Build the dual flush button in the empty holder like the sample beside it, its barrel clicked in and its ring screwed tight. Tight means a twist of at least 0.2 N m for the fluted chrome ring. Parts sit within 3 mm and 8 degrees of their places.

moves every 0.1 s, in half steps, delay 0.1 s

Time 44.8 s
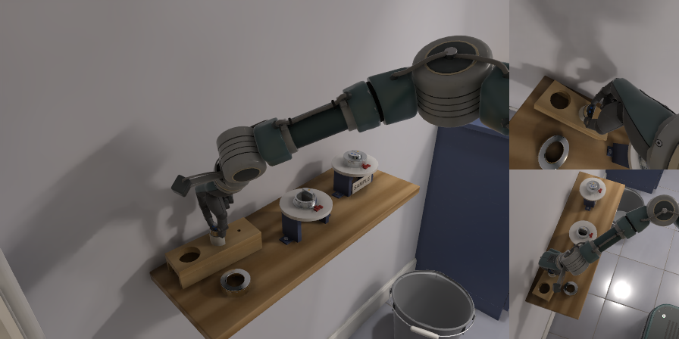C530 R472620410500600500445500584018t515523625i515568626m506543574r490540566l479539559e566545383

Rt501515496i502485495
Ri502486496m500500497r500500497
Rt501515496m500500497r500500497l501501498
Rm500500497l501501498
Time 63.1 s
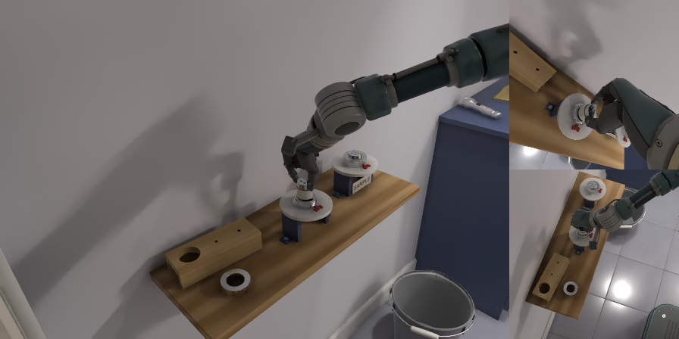C530 R519609430511599510441498581016t515526624i516568625m507545563r489543556l478542551e607536397

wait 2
R502500497499500502500
Rt502515497i501485496
R502502497498500503500
R501504498
R501508498
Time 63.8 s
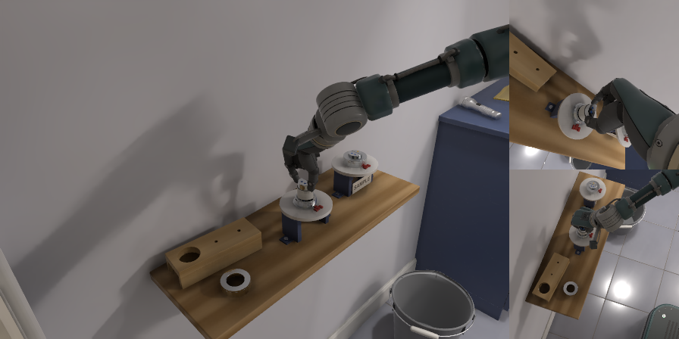C530 R519610430510599509442498581016t515526625i515568625m507545563r489543556l478542551e608536397

R500510497499500502500
R501512496
R500512497
R500510497500498500500
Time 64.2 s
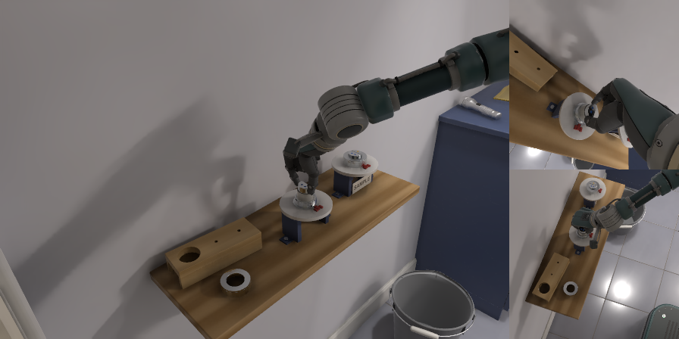C530 R519612430509599508442498581016t515526625i515568625m507545563r489543556l478542551e608538398

R500510497
R501510496
R501512496
R500510497500498500500t500508498i501493498
